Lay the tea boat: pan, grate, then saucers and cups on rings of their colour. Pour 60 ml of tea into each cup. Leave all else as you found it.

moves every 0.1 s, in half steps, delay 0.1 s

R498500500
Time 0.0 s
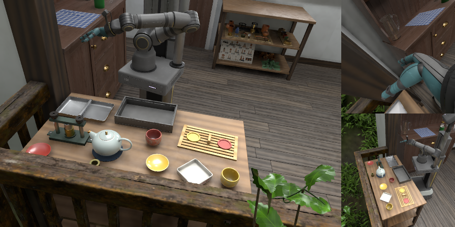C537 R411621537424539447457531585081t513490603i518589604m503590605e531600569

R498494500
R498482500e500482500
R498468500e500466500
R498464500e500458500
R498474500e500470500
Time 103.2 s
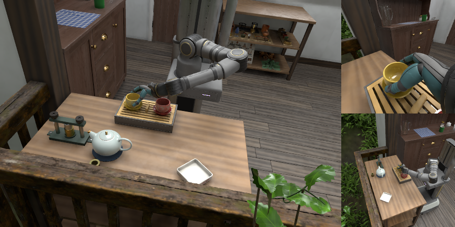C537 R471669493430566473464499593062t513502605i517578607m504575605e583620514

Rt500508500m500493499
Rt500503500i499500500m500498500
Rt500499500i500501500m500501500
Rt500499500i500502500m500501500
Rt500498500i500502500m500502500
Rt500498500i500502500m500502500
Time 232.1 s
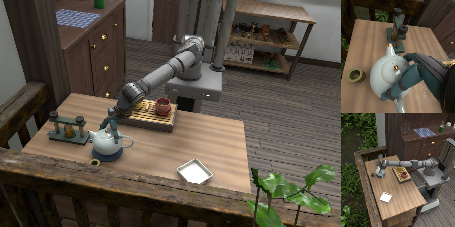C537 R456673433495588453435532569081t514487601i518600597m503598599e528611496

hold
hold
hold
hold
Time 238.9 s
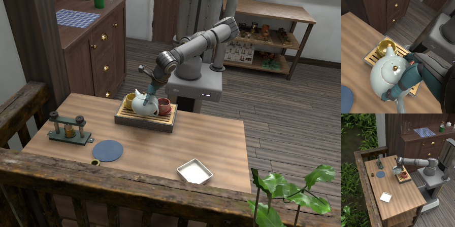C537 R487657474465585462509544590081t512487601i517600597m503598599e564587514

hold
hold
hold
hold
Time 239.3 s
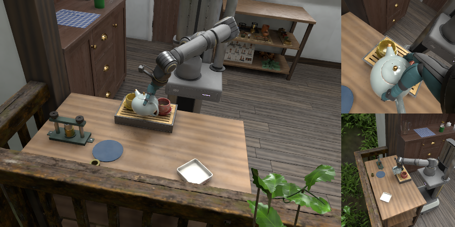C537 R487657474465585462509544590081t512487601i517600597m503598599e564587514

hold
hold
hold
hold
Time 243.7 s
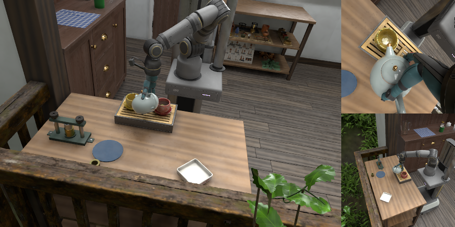C537 R487655474485573433524569569081t512487601i518600597m504598599e552573525

R500496502496500497500
R500494502496500497500
R498494502496500497500
R498494502496500497500
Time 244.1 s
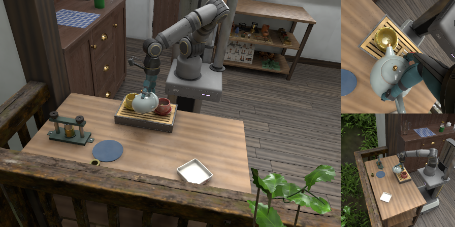C537 R487654474486571431525570567081t512487601i518600597m504599599e551572526

R498496502496500497500
R498496502496500497500
R498496502496500497500
R498496502496500497500
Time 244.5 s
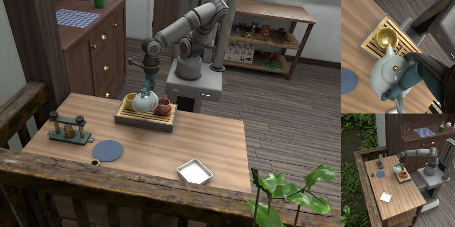C537 R487654474487570430526571566081t512487601i518600597m504598599e550572527

R500496502496500497500
R500496502t502531504i497476506
R498496502498500498500
R498496502
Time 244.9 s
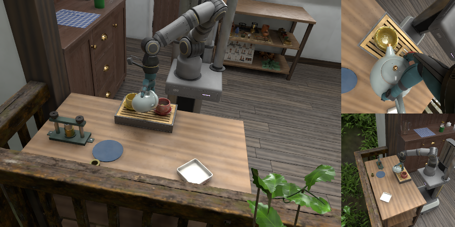C537 R487654474488569428527572564081t513487601i518600597m504598599e550571527

R498496500498500500500
R500496500498500500500
hold
hold
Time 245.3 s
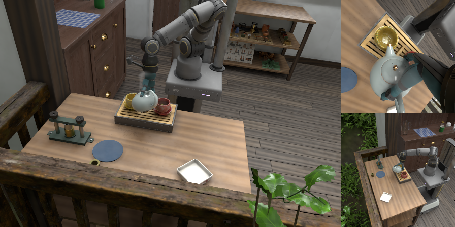C537 R487653474489568428528572564081t513487601i518600597m504598599e549571528

hold
hold
R498496502498500500500
hold
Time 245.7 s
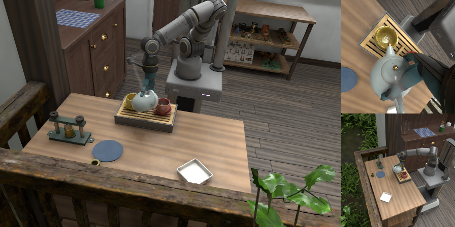C537 R487653474489568428528572563081t513487601i518600597m504598599e549570528

hold
hold
R500498500498500498500
hold
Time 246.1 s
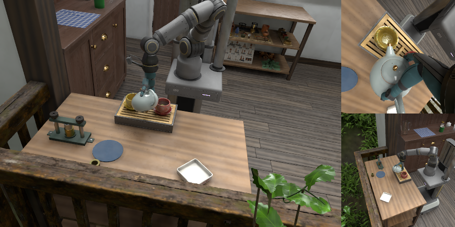C537 R487653475489567427528573563081t513487601i518600597m504598599e549570528

R498496502
hold
hold
hold
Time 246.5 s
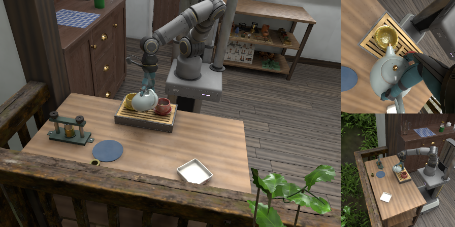C537 R487653475490567427529573562081t513487601i518600597m504598599e548570528

R500498500498500500500
Rt500532504m503490502
R498496502498500498500
R498496502
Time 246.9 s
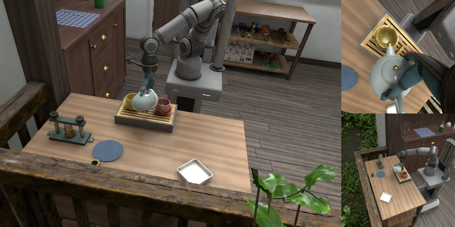C537 R487653475490567426529573562081t513487601i518600597m504598599e548570529

hold
hold
R500496500498500500500
hold
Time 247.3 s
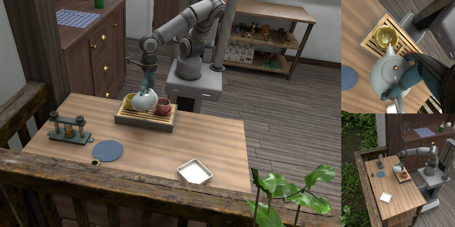C537 R487653475490566426530573562081t513487601i518600597m504598599e548570529

hold
hold
hold
hold
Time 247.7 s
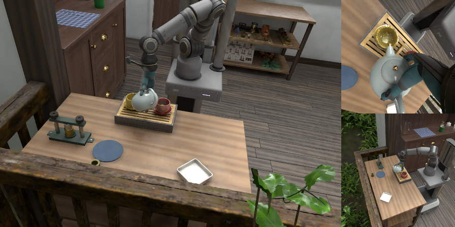C537 R487652475490566425530573561081t513487601i518600597m504598599e548569529

hold
hold
hold
hold
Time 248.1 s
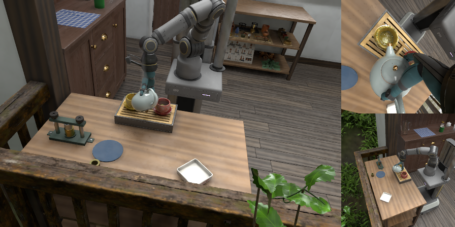C537 R487652475490566425530573561081t513487601i518600597m504598599e548569529

hold
hold
hold
hold
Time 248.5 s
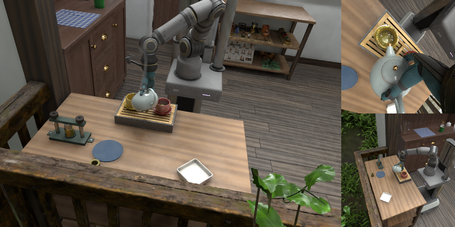C537 R487652475490566425530573561081t513487601i518600597m504598599e548569529

hold
hold
hold
hold
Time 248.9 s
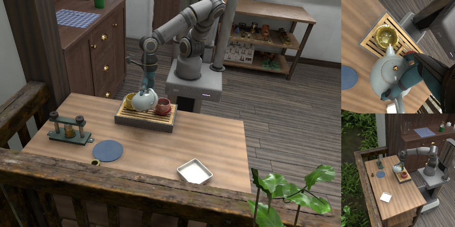C537 R487652475490566425530573561081t513487601i518600597m504598599e548569529

hold
hold
hold
hold
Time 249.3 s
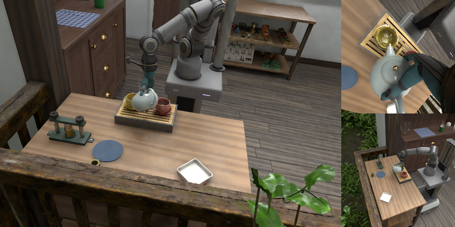C537 R487652475490566425530573561081t513487601i518600597m504598599e548569529

hold
hold
hold
hold
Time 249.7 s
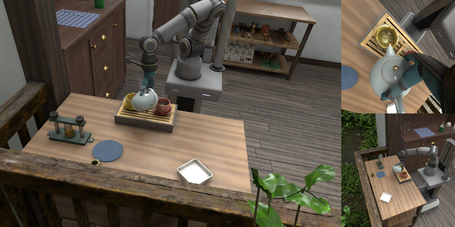C537 R487652475490566425530573561081t513487601i518600597m504598599e548569529

hold
hold
hold
hold
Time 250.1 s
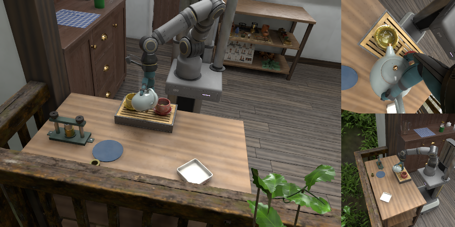C537 R487652475490566425530573561081t513487601i518600597m504598599e548569529

hold
hold
hold
hold
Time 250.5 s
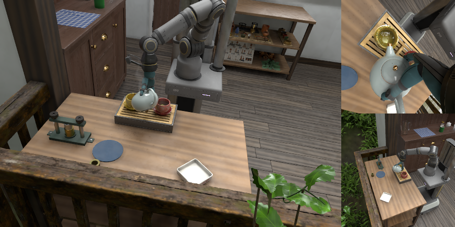C537 R487652475490566425530573561081t513487601i518600597m504598599e548569529

hold
hold
hold
hold
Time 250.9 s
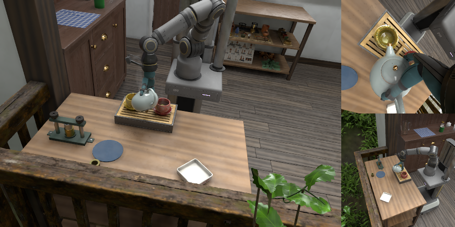C537 R487652475490566425530573561081t513487601i518600597m504598599e548569529

R500498500498498498500
hold
hold
hold
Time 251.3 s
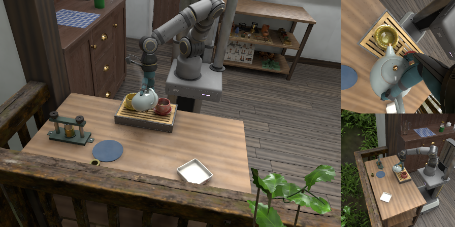C537 R487652475491565425530574561081t513487601i518600597m504598599e547569529

hold
R498496502498500498500
hold
Rt499532504m502490502
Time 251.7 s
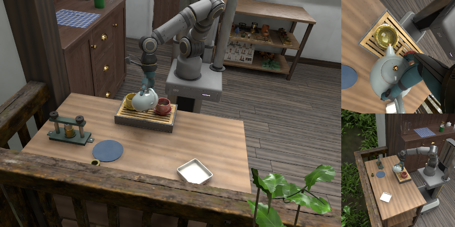C537 R487652475492565425530574561081t513487601i518600597m504598599e547569529

hold
R500498500498498500500
hold
hold
